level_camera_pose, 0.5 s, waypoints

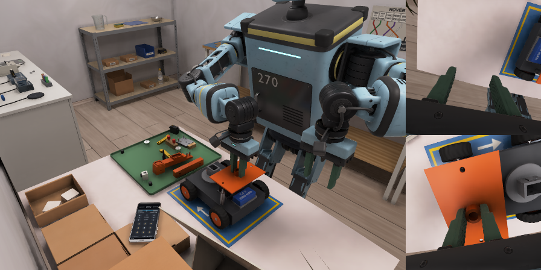R 100 554 707, 0 100 -1, -64 0 76, 23. L 286 465 562, 0 100 -1, -66 1 75, 55. Base. Camera 1517, -1 51 86, 100 2 0
R525639427500600499436500576023 L572616390500600499434501575055 B500500500

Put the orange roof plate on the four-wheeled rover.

R525641426500600499435501576000 L571616390500600499435501576054
